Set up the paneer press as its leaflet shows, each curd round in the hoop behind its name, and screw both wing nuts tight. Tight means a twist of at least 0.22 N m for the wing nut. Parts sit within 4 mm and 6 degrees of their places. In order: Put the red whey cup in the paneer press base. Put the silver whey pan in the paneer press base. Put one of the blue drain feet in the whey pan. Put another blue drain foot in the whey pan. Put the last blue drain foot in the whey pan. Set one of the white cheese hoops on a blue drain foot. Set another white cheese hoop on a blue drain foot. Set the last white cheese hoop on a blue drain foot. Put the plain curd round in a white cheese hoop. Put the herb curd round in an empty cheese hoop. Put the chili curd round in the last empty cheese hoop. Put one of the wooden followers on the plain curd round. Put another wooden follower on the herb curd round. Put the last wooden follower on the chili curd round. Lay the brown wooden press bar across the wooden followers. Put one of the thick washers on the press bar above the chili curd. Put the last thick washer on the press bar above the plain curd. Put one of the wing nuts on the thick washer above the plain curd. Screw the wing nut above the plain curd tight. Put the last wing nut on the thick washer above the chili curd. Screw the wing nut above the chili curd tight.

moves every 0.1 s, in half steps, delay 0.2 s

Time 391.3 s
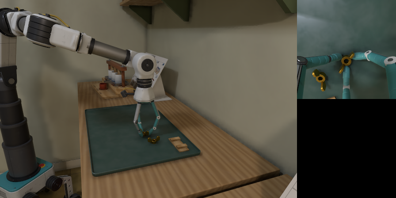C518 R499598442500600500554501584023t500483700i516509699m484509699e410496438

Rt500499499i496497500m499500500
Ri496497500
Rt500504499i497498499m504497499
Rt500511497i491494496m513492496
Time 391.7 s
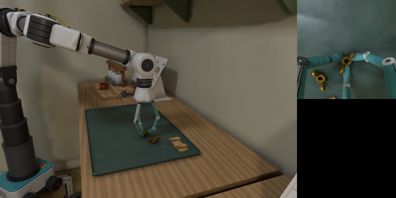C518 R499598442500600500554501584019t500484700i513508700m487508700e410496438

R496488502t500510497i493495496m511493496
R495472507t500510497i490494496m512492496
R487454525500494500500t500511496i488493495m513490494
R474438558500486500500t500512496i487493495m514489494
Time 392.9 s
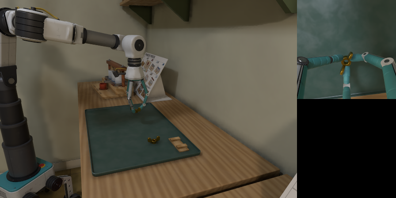C518 R487582470500600500533500594015t500486699i511506699m487508699e403491433

R446464631502470501500e533498523
R445466633502470501500e540498531
R444466632500470503500e542500534
R444466632502468501500e549502542
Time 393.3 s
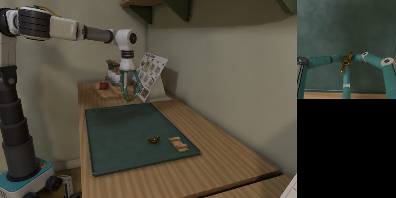C518 R478576492501600500515500599014t500486699i511506699m487508699e406490435

R445464630502468501500e551500546
R445466630500468500500e557498555
R445464630500470500500m518485491e559494559
R445466630500470500500e560496567
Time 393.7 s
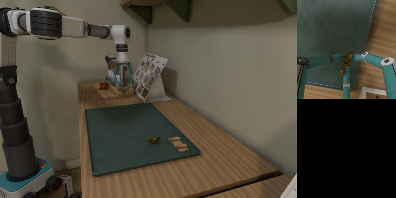C518 R469571514500600500497500600014t500486699i511506699m487508699e413490441

R443466629502470501500
R445464630502468501500
R445464630502468501500
R446464631500470500500
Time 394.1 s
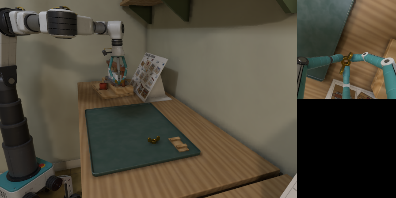C518 R460565536500600500479500598014t500486699i511506698m487507699e423489452

R446466631502470501500
R448466632502470501500
R449466631502468501500
R451464632500468500500
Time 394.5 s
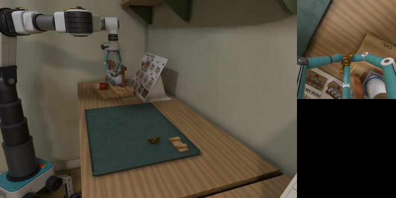C518 R451560558500600500461500592014t500486699i511506698m487507699e433488468

R452464633500468500500i485492494m518485491
R454464634500470500500
R457464634503470500500e516476629
R460464633503470500500e510472627
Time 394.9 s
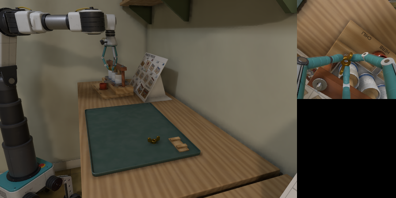C518 R443554581500600500445500584014t500486699i510506698m487507699e441486489

R461464634503468500500t500515495i485491494m519484490e502472632
R464464634501468498500e494474633
R466464635501470498500t500516495i484490494m520483490e486480637
R467464636501470498500e478482631
